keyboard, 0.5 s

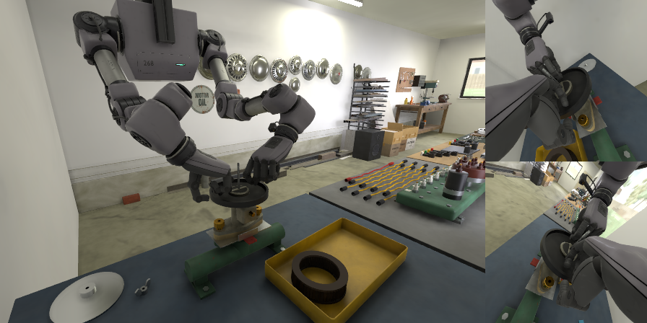R -69 247 497, 7 100 4, 88 -8 47, 12, tips 15 27 108, 23 65 109, 5 43 74, -11 40 66, -27 37 59. L 50 247 578, -7 100 -5, 76 9 64, 12, tips 15 -27 108, 23 -66 110, 5 -44 74, -11 -40 66, -27 -38 60. Base. Camera 466, 0 30 96, 100 1 0

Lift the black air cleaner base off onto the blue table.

R> d1 f3 L> f4
